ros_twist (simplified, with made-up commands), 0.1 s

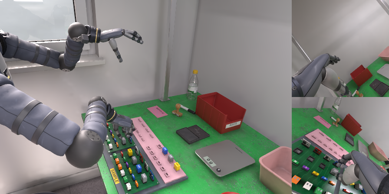R 517 -109 818, 3 -2 -100, 100 -7 3, 17, tips 14 31 124, 24 63 125, 8 63 125, -10 43 56, -22 42 51. L 587 -26 1192, 64 -18 -74, -71 20 -67, 96, tips 15 12 123, 21 -106 124, 4 -106 125, -13 -107 122, -28 -104 102. Base. Camera 239 -823 1421, 42 78 -46, 89 -46 3

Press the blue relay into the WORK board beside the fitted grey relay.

right_twist: {linear: {x: 0.121, y: -0.121, z: 0.047}, angular: {x: 0.00, y: 0.00, z: 0.00}}
right_gripper: {position: 0.018}
right_thumb: {thumb_x: 0.000, thumb_y: 0.000, thumb_z: 0.000}
right_index: {index_x: 0.000, index_y: 0.000, index_z: 0.000}
right_middle: {middle_x: -0.010, middle_y: -0.002, middle_z: 0.000}
right_ring: {ring_x: 0.000, ring_y: -0.015, ring_z: 0.016}
right_little: {little_x: 0.005, little_y: -0.015, little_z: 0.016}
left_twist: {linear: {x: 0.000, y: 0.000, z: 0.000}, angular: {x: 0.00, y: 0.00, z: 0.00}}
left_gripper: {position: 0.096}
left_thumb: {thumb_x: 0.000, thumb_y: 0.000, thumb_z: 0.000}
left_index: {index_x: 0.000, index_y: 0.000, index_z: 0.000}
left_middle: {middle_x: 0.000, middle_y: 0.000, middle_z: 0.000}
left_ring: {ring_x: 0.000, ring_y: 0.000, ring_z: 0.000}
left_little: {little_x: 0.000, little_y: 0.000, little_z: 0.000}
cmd_vel: {linear: {x: 0.000, y: 0.000}, angular: {z: 0.00}}
